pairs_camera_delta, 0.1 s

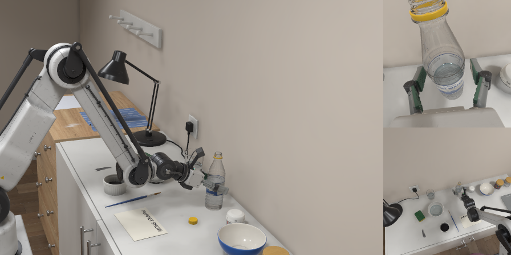R 95 203 1831, 77 30 56, 46 34 -82, 92. Camera 925, 6 -93 -36

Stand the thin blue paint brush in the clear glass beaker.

position x=-5 y=-1 z=-3
